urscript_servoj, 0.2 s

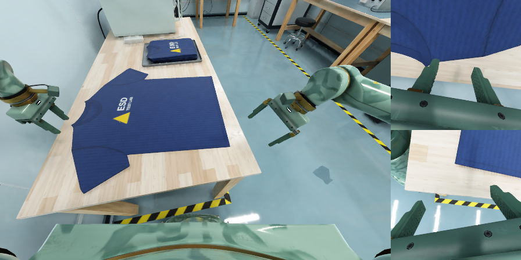R joints 78 68 -74 113 -99 86 -105, 439 -238 100, -7 49 -87, 87 45 18, 110. L joints 122 76 -123 90 -113 93 -102, 467 512 92, 0 0 -100, -100 -8 0, 55. Torso joints 261. Base. Head 0 56. Camera 171 0 484, 57 0 -82, 0 -100 0
servoj([1.3679, 1.1801, -1.2857, 1.9651, -1.7334, 1.4940, -1.8350]) # right
rq_move(0) # right
servoj([2.1275, 1.3338, -2.1425, 1.5672, -1.9680, 1.6219, -1.7742]) # left
rq_move(127) # left
set_torso([0.261])
set_base([0.000, 0.000, 0.0000])
set_head([0.0011, 0.9688])

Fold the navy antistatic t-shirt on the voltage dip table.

servoj([1.5183, 0.9779, -1.4490, 1.8752, -1.7868, 1.5110, -1.5909]) # right
servoj([2.1290, 1.3350, -2.1428, 1.5679, -1.9677, 1.6228, -1.7752]) # left
set_base([0.000, 0.000, 0.0001])
